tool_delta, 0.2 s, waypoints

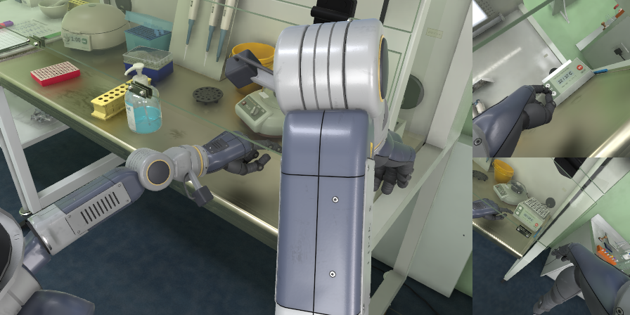R 128 337 380, 0 100 0, 63 0 77, 96, tips 15 -12 123, 21 106 124, 4 106 125, -13 107 122, -28 104 102. L 51 546 713, 54 76 36, -63 65 -42, 0, tips 33 -78 94, 29 -110 121, 5 -40 64, -10 -38 58, -22 -38 55. Camera 1348, 1 59 81, 100 -2 0

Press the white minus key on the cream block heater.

R500500500500500500500 L500487525501499499500i500499500m500500501r500500500l500500500
